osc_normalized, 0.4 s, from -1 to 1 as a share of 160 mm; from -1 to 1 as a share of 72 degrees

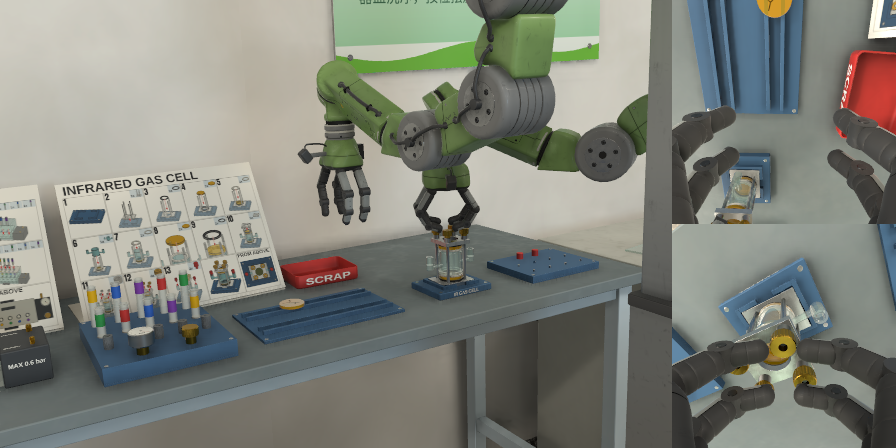R 482 42 131, 12 -6 -99, 45 90 0, 18, tips 19 -17 131, 18 17 131, -18 15 130, -18 -15 130. L 561 232 179, 0 0 -100, 100 -1 0, 74, tips 19 45 146, 18 -45 147, -18 -45 146, -18 45 146. Base. Camera -702 881 467, 87 -44 -21, -46 -89 -5

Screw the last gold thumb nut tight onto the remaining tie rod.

[-0.005, 0.092, 0.001, 0.005, -0.001, 0.670, 0.74, 0.000, 0.006, 0.000, 0.000, 0.000, 0.000, 0.000, 0.000, 0.000, 0.000, 0.000, 0.000, 0.000, 0.000, 0.000, 0.000, 0.000, 0.000, -0.17, 0.000, 0.000, 0.000, 0.000, 0.000, 0.000, 0.000, 0.000, 0.000, 0.000, 0.000, 0.000, 0.000, 0.000, 0.000]
